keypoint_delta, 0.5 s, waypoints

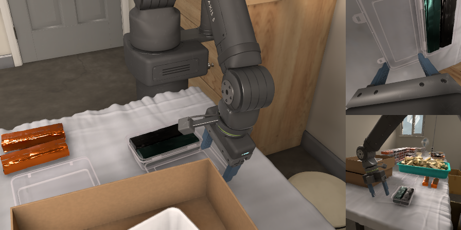R 93 544 622, -14 95 28, -44 -31 84, 78. Camera 578, 0 57 82, 100 0 0

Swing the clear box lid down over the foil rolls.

R494447511502500497501502498
